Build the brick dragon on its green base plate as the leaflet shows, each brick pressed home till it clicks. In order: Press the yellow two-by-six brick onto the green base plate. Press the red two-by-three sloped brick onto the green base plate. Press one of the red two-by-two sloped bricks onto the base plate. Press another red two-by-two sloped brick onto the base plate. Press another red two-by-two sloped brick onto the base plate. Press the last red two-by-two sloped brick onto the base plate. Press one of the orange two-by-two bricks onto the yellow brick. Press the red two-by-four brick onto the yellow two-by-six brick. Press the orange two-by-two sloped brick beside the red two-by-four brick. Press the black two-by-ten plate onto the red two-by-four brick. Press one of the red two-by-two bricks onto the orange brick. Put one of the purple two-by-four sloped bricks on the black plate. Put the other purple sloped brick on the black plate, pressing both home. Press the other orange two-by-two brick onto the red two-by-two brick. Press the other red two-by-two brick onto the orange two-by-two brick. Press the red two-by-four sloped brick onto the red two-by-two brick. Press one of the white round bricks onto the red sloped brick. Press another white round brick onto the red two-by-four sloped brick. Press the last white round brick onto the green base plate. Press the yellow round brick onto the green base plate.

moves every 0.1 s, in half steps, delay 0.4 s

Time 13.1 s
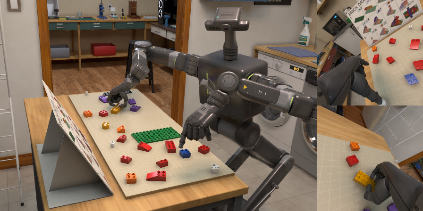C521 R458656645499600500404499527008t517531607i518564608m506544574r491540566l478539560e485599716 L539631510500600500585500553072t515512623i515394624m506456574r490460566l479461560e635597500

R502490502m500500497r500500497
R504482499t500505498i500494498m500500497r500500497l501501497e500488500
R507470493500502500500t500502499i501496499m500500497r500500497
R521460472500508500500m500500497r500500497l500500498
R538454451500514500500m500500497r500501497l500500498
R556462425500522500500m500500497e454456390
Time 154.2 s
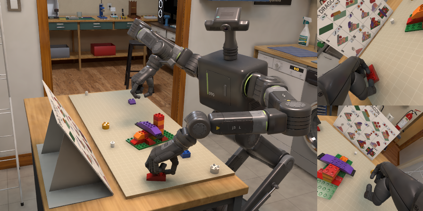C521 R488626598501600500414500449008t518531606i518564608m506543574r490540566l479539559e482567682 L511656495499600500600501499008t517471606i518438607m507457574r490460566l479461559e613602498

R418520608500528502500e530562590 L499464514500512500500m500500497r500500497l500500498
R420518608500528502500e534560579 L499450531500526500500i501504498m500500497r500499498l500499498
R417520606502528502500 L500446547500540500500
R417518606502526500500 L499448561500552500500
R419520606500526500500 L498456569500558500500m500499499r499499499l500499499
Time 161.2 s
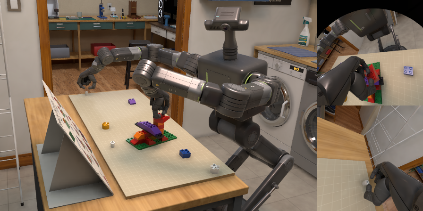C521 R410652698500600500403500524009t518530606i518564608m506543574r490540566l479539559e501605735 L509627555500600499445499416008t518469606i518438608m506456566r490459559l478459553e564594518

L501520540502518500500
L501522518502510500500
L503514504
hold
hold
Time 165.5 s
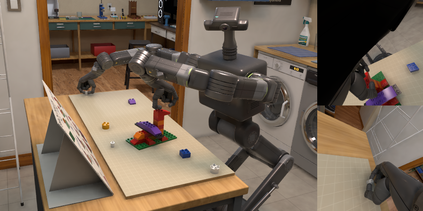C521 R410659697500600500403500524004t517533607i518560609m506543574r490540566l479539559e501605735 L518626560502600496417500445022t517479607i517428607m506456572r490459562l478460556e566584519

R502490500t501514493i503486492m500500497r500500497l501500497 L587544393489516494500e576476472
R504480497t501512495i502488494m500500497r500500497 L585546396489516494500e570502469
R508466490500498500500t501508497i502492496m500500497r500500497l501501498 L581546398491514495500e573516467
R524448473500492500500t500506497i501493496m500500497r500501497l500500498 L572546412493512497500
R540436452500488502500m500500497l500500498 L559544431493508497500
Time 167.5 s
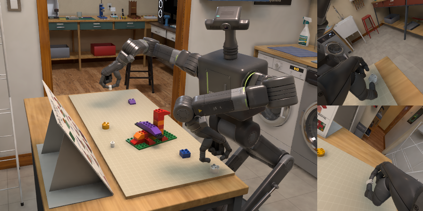C521 R453631641499600500404499471003t518533606i518559608m506545563r490543556l478542551e492591724 L558651510507598480406500466022t516479607i517428607m506457574r490460566l479461560e601583503

R580472399498468500500e476442413
R580472399500470500500i503487492e481440406
R581472398500472500500t501511494i502488493e486442399
R583474394498472498500t501510495i502490494e489452394
R581478396498474498500t501508496i501491495e495458393
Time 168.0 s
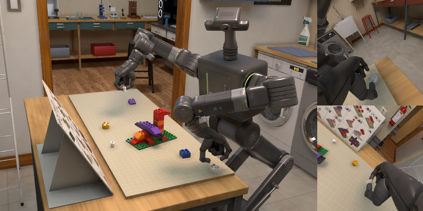C521 R471625618500600501414500449003t518533606i518559608m506545563r490543556l478542551e485580710 L558651510507598480406500466022t516479607i517428607m506457574r490460566l479461560e601583503

R581486396498476498500t501507497i502492496e502464386
R580496401498480500500e508470385
R568516415498484500500t501508496i502491495e507486399
R553530434498486500500t500509496e504500418
R530534464i501490494
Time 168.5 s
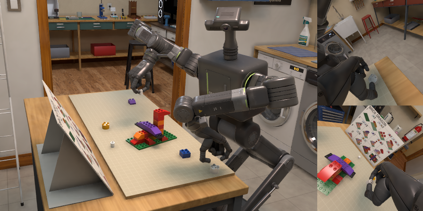C521 R492619590500600501430500428004t518533606i518559608m506545563r490543556l478542551e482565679 L558651510507598480406500466022t516479607i517428607m506457574r490460566l479461560e601583503

R514528487t501510495
R504516501i502489494
hold
hold
hold
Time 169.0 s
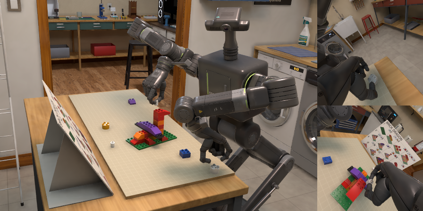C521 R505623573500600500439500421004t518533606i518559609m506545563r490543556l478542551e483563662 L558651509507598480406500466022t516479607i517428607m506457574r490460566l479461560e601583503

hold
R498498502
R497500505 L499498504
hold
hold
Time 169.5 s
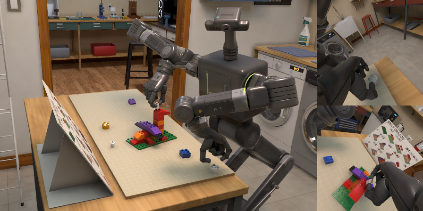C521 R506626572500600500439500421003t518533606i519559609m506545563r490543556l478542551e483564661 L558651509507598480406500466022t516479607i517428607m506457574r490460566l479461560e601583503

hold
R501504504498498502500
R501508506497496505500
R501508506
R501504506
R499502504
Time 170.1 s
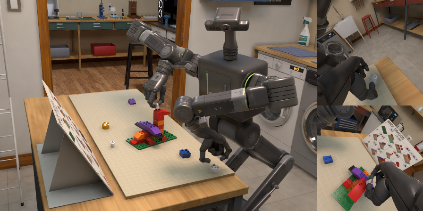C521 R505626573500600500439500421003t518533606i519559609m506545563r490543556l478542551e482565662 L558651510507598480406500466022t516479607i517428607m506457574r490460566l479461560e601583503

R496502503
R498502500t501512494i502488492
R500500498t501513494i502487492
R504500501t501514493i502486491
R505500505t502514493
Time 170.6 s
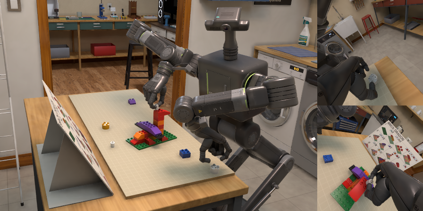C521 R505627573498600498440497420003t518533606i519559609m506545563r490543556l478542551e482565662 L558651510507598480406500466022t516479607i517428607m506457574r490460566l479461560e601583503

R503502506t502512494i502488492
R499504504t502513494i502487492
R500508502t502514493i502486491
R500510502i502486492
R500510502
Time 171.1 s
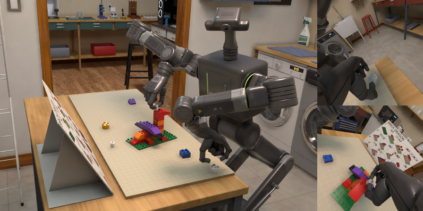C521 R505628573498600498440497420003t518533606i519559608m506545563r490543556l478542551e482566662 L558651510507598480406500466022t516479607i517428607m506457574r490460566l479461560e601583503

R500512502
hold
hold
hold
R503500504t501507497i500492496
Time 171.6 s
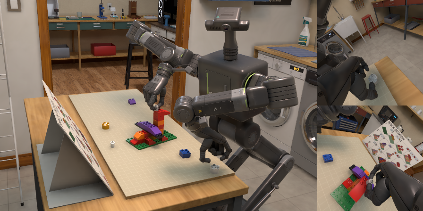C521 R505629573498600498440497420003t518533606i521559608m506545563r490543556l478542551e481566662 L558651510507598480406500466022t516479607i517428607m506457574r490460566l479461560e601583503

R503494504t501500500i500499500
Rt500499500i500501500
R500492502t500498500i500502500
Rt500497500i500502500
R500494502t500497500i500502500
R500490502i500503500m500500501
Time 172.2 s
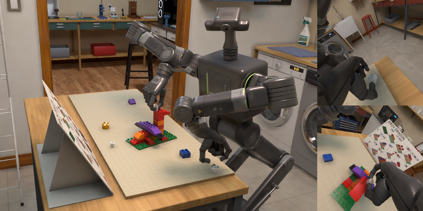C521 R505629573498600499440498420005t518533606i521560609m506545563r490543556l478542551e482566662 L558651510507598480406500466022t516479607i517428607m506457574r490460566l479461560e601583503

R500482502t499500500i499503499m500499505r500499502l500499501
R494468499t500501500i498502499m500498507r500498506l501498505
R482460491500502500500m500499507r500498504l501497505
R450464472500506500500i498500500m500500506r500499506l501499505e505494493
R418480452500510498500r500499505l500499504e498508480
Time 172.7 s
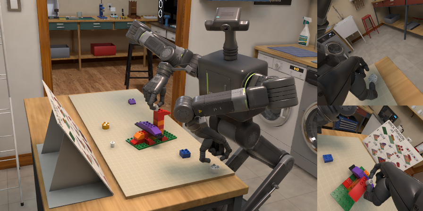C521 R505627573498600498440497420010t518529606i521564608m506545565r490543556l478542551e482565662 L558651510507598480406500466022t516479607i517428607m506457574r490460566l479461560e601583503

R402510442502512498500r500499505l500500503e492524465
R400538442502514498500m500500501r500500502e488536455
R410560449500516500500r500500501l500500501
R417574454500516500500
R425586456500514500500
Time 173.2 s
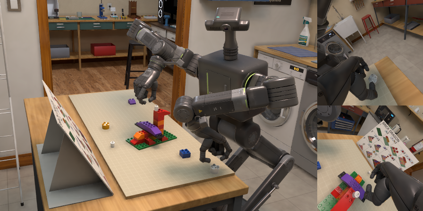C521 R491622565499600499436499423009t518530606i518565608m506544573r490540565l479539558e482566659 L558651510507598480406500466022t516479607i517428607m506457574r490460566l479461560e601583503

R432590461500514500500
R446582469498510500500
R459570477498508500500
R473552486
R487534494
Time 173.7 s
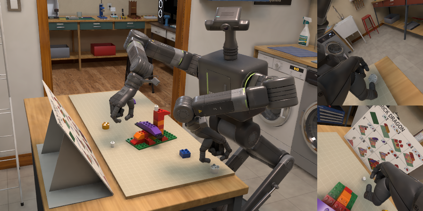C521 R470640552500600501427501432009t518530606i518565608m506543574r490540566l478539559e479578647 L558651510507598480406500466022t516479607i517428607m506457574r490460566l479461560e601583503

R496514501
R500504502
hold
hold
R500514502
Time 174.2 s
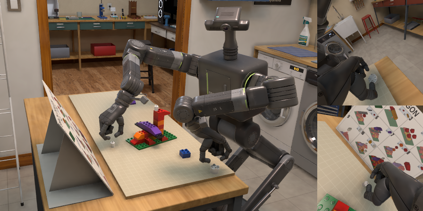C521 R464652549500600500424501435009t518530606i518565608m506543574r490540566l478539559e479586643 L558651510507598480406500466022t516479607i517428607m506457574r490460566l479461560e601582503

R501530504500502502500
R501534504
R503526504t500502500i500497500
R500514502t500505500i500495500 L500496502
R500506502i501495500
Ri501495500
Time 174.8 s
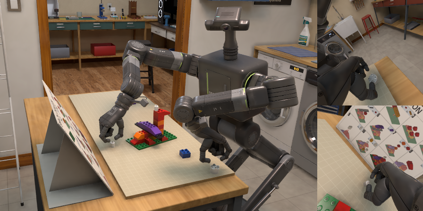C521 R464655549500600500424500435009t518530606i518565608m506543574r490540566l478539559e479587642 L558651510507598480406500466022t516479607i517428607m506457574r490460566l479461560e601583503

Rt500500499i500497498
Rt501506496i501493496m500500498r500500498l501501498
R500498502t501512493i502489493m500500497r500500497
R501494504m500500497r500500497l501501497
R503490504t501514493i502487493m500500497r500500497
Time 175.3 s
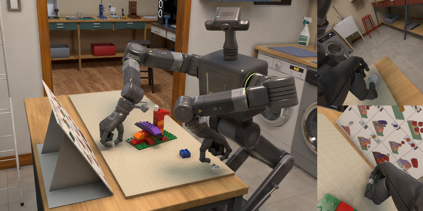C521 R464659549499600500424500435003t518533607i518560609m506543574r490540566l478539559e478589641 L558651510507598480406500466022t516479607i517428607m506457574r490460566l479461560e601582503

R503478504m500500497r500500497l500500498
R507464505m500500497r500500497l500500498
R522436512498496500500m500500497r500500497l500500498
R540414519500492500500e505448528
R560392530500490498500m500500497r500501497l500501498e508432535
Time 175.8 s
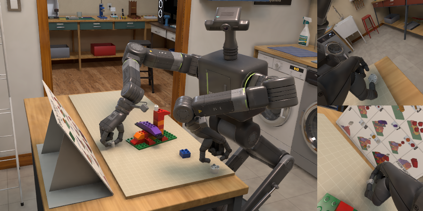C521 R464659549499600501424500435003t518533606i518559607m507544570r490540562l479540556e478589642 L558651510507598480406500466022t516479607i517428607m506457574r490460566l479461560e601582503

R578388537500486498500
R591390543500484500500
R600404547502484500500m500501498r499501499l500501498
R609424552502484498500
R615446555502484498500e518456531
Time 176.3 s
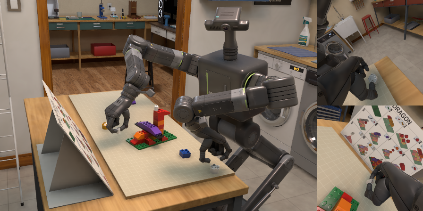C521 R471642552500600500427500432003t518534606i518559608m507544566r490540558l479540553e479579647 L558651510507598480406500466022t516479607i517428607m506457574r490460566l479461560e601582503

R606480550500488498500t502514493r500502499e516468520
R587508542500492498500
R553524525
R525528514
R507520505502498500500
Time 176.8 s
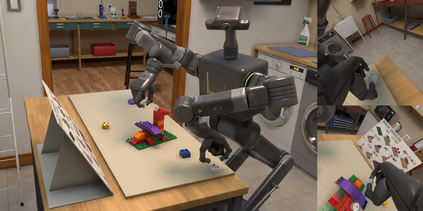C521 R496621563500600500436500423003t518534606i518559608m507545563r490542556l478542551e483565656 L558651510507598480406500466022t516479607i517428607m506457574r490460566l479461560e600582503

hold
hold
hold
R499506508496500503500
R498514511494500503500
